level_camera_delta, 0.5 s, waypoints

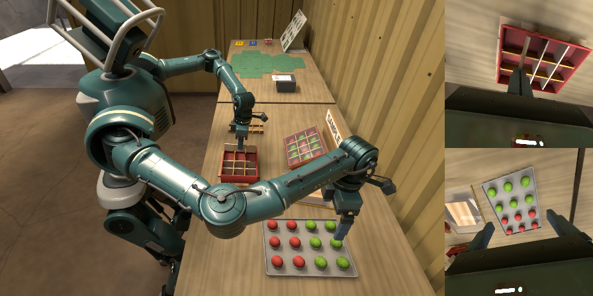R 266 559 408, -1 100 0, -10 0 -100, 110. L 49 655 836, -7 100 1, -9 0 -100, 2. Base. Camera 746, -2 62 78, 100 4 0

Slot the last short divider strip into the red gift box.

R500500500500499500500 L503510500500500500498 B500500500
